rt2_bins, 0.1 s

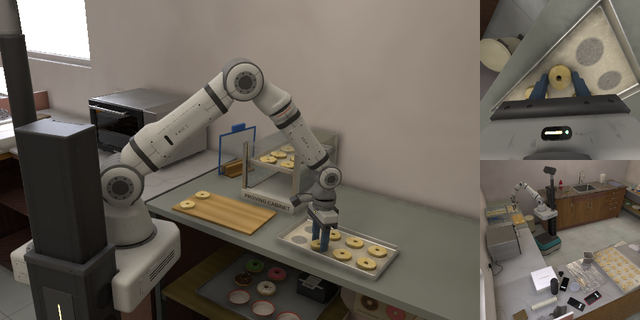R 349 -482 23, 0 1 -100, 82 57 0, 48. Base. Camera -822 -640 719, 88 32 -35, 34 -94 2

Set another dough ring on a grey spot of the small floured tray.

0 128 128 128 128 128 128 111 128 128 128
